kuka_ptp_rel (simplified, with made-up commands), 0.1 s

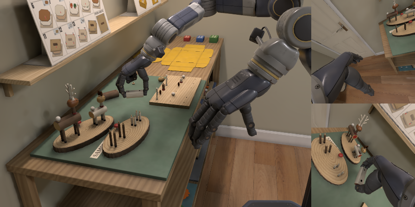R joints 26 87 -99 81 56 -58 60, 610 -76 114, 1 0 -100, 99 12 1, 55, tips 15 10 124, 24 79 126, 7 80 125, -10 43 56, -22 41 51. L joints 85 57 -47 123 60 -106 19, 374 380 233, 0 0 -100, -99 -17 0, 96, tips 15 12 123, 21 -106 124, 4 -106 125, -13 -107 122, -28 -104 102. Torso joints 560. Base. Camera 475 897 565, 5 -89 -45, -100 -4 -3

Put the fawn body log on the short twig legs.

R: PTP_REL {A1 0.24, A2 0.15, A3 0.35, A4 -0.45, A5 2.53, A6 1.90, A7 -5.35}
R: GRIP(40.0)
L: PTP_REL {A1 -0.17, A2 0.34, A3 0.26, A4 -0.10, A5 0.28, A6 -0.17, A7 0.18}
SET_torso({t1 -1.7})
